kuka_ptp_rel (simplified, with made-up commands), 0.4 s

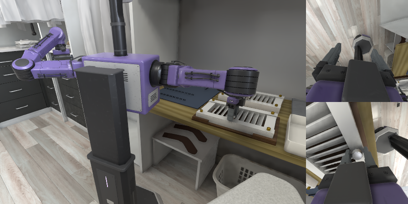R joints 74 117 92 122 -64 -90 142, 293 -523 74, 0 -1 -100, -93 36 0, 40. L joints 90 141 121 125 -6 -153 103, 147 535 290, 0 0 -100, 77 -64 0, 94. Torso joints 808. Base. Camera -625 -489 528, 82 40 -40, 43 -90 -2

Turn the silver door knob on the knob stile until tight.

R: PTP_REL {A1 5.96, A2 -0.28, A3 -4.27, A4 -0.12, A5 -0.54, A6 -3.20, A7 -46.15}
L: PTP_REL {A1 0.15, A2 -0.02, A3 -0.17, A4 0.07, A5 -0.14, A6 0.02, A7 0.01}
